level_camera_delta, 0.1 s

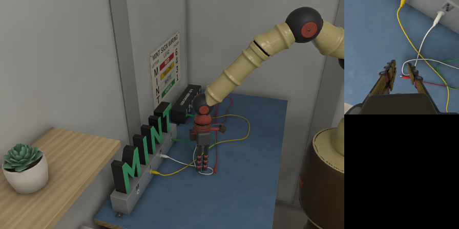R 79 836 971, -4 100 0, -14 -1 99, 36. Base. Camera 909, -2 52 85, 100 4 0

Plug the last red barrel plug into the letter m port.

R506496504500481501500 B500500500
